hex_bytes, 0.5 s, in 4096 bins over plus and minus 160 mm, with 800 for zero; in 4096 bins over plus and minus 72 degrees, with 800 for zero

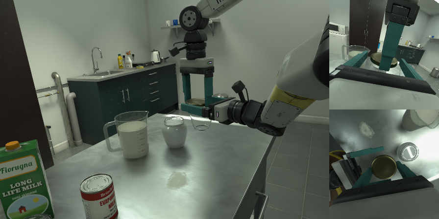R 96 203 755, 0 100 0, -63 0 77, 83. L 94 211 756, -63 0 77, 77 0 63, 110. Camera 402, -2 28 96, 100 8 0

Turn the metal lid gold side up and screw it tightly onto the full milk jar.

832C768C48088007705E045A7F69358206B77F700C
